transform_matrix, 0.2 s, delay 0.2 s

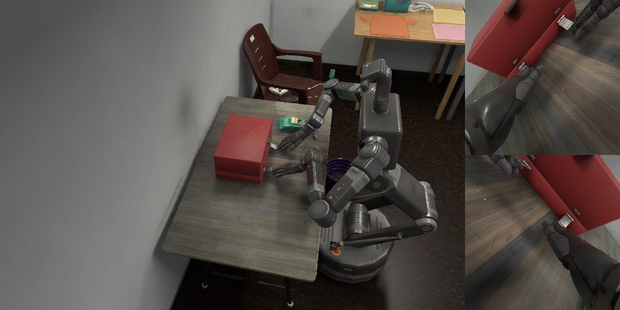R 385 -119 731, -9 -3 -100, 96 26 -10, 30, tips 55 104 74, 26 143 97, 4 153 102, -18 145 98, -40 123 85. L 381 117 754, -5 2 -100, -97 25 5, 30, tips 56 -104 75, 27 -144 97, 4 -153 102, -18 -145 97, -39 -121 88. Base. Camera 316 1461 2257, 20 -68 -71, -97 -24 -4
right matrix: -0.261 0.961 -0.091 0.385 0.965 0.260 -0.028 -0.119 -0.003 -0.095 -0.995 0.731; gripper: 0.030; thumb: 0.055 0.104 0.074; index: 0.026 0.143 0.097; middle: 0.004 0.153 0.102; ring: -0.018 0.145 0.098; little: -0.040 0.123 0.085
left matrix: -0.253 -0.966 -0.049 0.381 -0.967 0.253 0.018 0.117 -0.005 0.052 -0.999 0.754; gripper: 0.030; thumb: 0.056 -0.104 0.075; index: 0.027 -0.144 0.097; middle: 0.004 -0.153 0.102; ring: -0.018 -0.145 0.097; little: -0.039 -0.121 0.088
base: 0.000 0.000 0.000

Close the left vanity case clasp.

right matrix: -0.261 0.959 -0.106 0.392 0.965 0.260 -0.024 -0.119 0.004 -0.109 -0.994 0.732; index: 0.027 0.143 0.097; ring: -0.018 0.144 0.097
left matrix: -0.253 -0.966 -0.049 0.389 -0.968 0.252 0.018 0.117 -0.005 0.052 -0.999 0.751; thumb: 0.055 -0.104 0.075; index: 0.027 -0.144 0.096; little: -0.040 -0.123 0.085
